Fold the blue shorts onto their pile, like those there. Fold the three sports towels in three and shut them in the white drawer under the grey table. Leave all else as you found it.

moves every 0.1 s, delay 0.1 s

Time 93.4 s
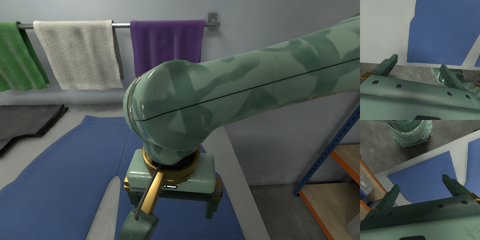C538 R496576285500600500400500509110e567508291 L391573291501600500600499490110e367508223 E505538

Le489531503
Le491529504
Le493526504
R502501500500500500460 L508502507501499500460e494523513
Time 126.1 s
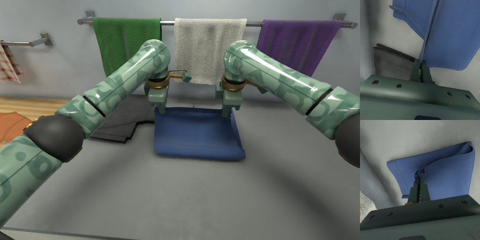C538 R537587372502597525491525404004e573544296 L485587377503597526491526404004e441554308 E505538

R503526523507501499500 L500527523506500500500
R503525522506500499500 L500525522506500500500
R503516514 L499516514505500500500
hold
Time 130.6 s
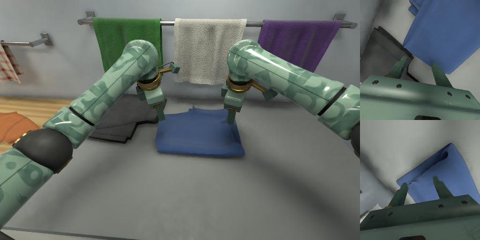C538 R544584367514596525455528415065e579543295 L482584373512595529530524408065e433561306 E505538

R498506480492494486500 L508506479498511492500
R497505480492495486500 L507506479498511492500
R497505480492495486500 L506506479498511492500
R497505480492494486500 L507506479498512492500
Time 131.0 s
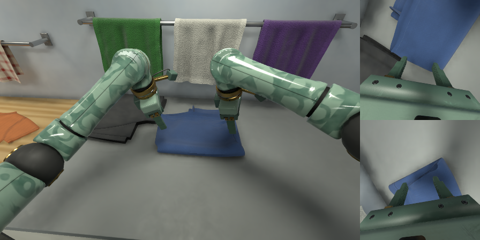C538 R543587358533593515469526408065e574541296 L486587364529593523516519403065e427568303 E505538

R498505480492494486500 L507506479498512492500
R497505480492495486500 L507505479498511492500
R497505480492495486500 L507505479498511493500
R496505480492494486500 L507505479499511493500
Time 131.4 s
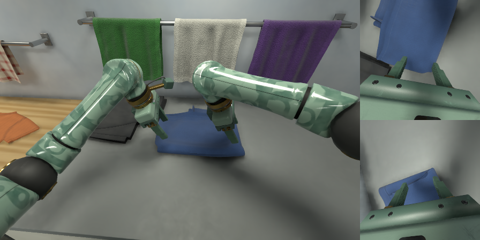C538 R542589351548587509481521404065e569540297 L488589356541590516503516401065e423574300 E505538

R497504482493494487500e485487501 L507506480499510493500
R499502489496497492500e490488500 L504503487499507495500
R500500495 L501501495499503498500
hold
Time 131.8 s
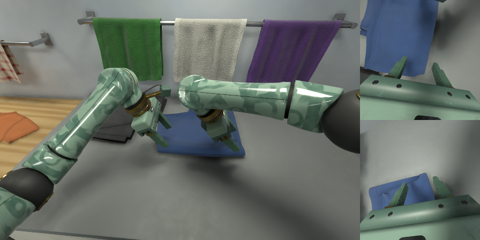C538 R541591344562578506491514401065e564535298 L490591349551586508491515402065e421579297 E505538

hold
R498507500 L499507500
R497514500 L498515500
R497518500 L498519500e503514492
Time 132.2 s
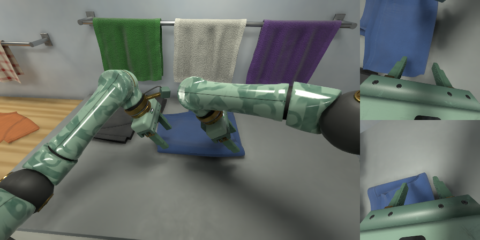C537 R541593344562578505491514401065e564536298 L490593349551586507491514401065e421579296 E505538

R498517501 L498518500
R498514500 L499514500
R499510500 L500510500
R500508499 L500508499
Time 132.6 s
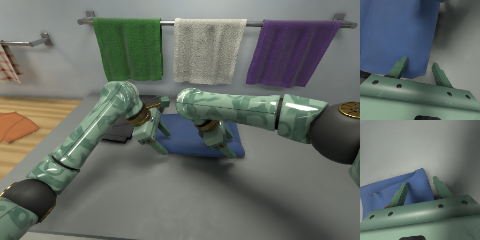C538 R540599344562578505491514401065e562541298 L489600349551586507491514401065e422584293 E505538

R500508499 L500508499
R500508499 L500507499
R500507500 L500506500
R500504500 L500504499
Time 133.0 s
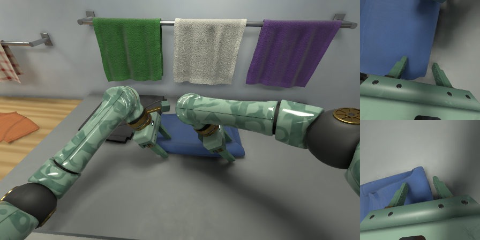C538 R540603344562578505490514401065e562544298 L490603349551586508491514401065e422586292 E505538

L500502499
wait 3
R500501499 L500502499
R500502499 L500503499
L500504499
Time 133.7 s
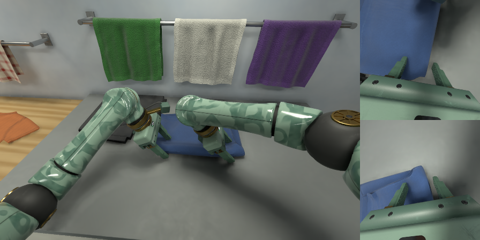C537 R540604344562578505491514401065e561545298 L490604349551586508491514401065e422586292 E505538

hold
R500500500
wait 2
R500501500
R500503500
hold
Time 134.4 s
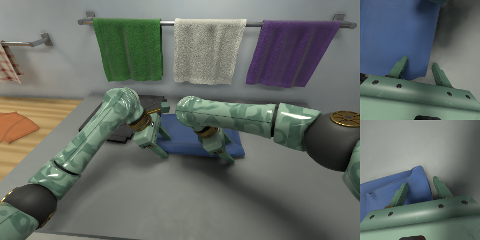C537 R540605345562578505491514401065e561545298 L490604350551586507491514401065e422586292 E505538

R500503500500500500500
hold
hold
R500503501501500500460 L500504501500500501460
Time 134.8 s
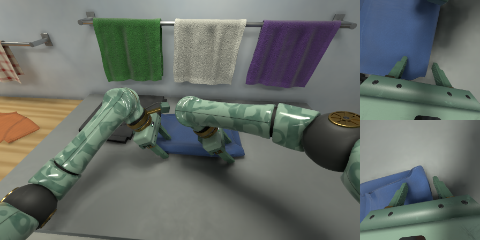C537 R540605345563578505491513401065e561546298 L490604350551586507491514401065e422587292 E505538

R501503502501500500460 L500504502500500501460
R501503504501500501460 L501503503500500500460
R501502504500500501490 L501503503500500500490
R501504503500500500490 L500504503500500500490
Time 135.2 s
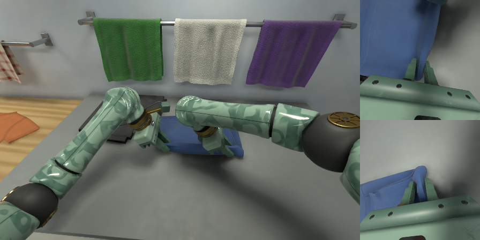C537 R540605346562578505491514401028e561546298 L490604350551586507491514401020e422586292 E505538

R501504504500500500490 L500504504500500501490
R501504505499500501491 L500505505500500501493
R502504505499500501490 L500505506499500501493
R502505505500500500492 L500506506499500501494
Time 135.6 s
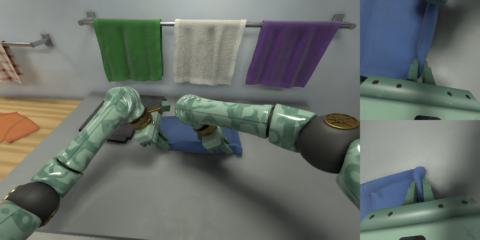C537 R540605347562578505491514401015e559547298 L490604352552585508491515402011e423586293 E505538

R502505505500500500493 L500506506500500501495
R502506504500500500493 L499506504500500501495
R502506503500500501493 L499506503500499501495
R501505502500500501493
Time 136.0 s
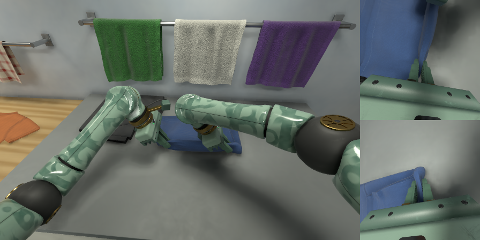C537 R540605349563578506491515401013e558547298 L490604353552585508490515402008e424585294 E505538

hold
R502506501499500500500
hold
hold
R502495503 L499495503499500501500
